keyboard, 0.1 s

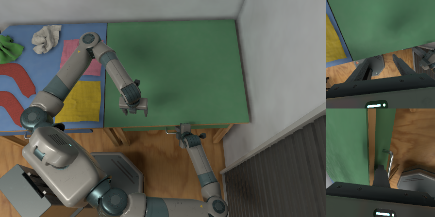R 93 1593 451, -24 82 52, -3 53 -85, 0. L -129 1384 472, 0 100 0, 100 0 -6, 90. Base. Camera 2357, 1 94 34, 100 -1 0

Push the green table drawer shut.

R> d1 r3 s8 z13
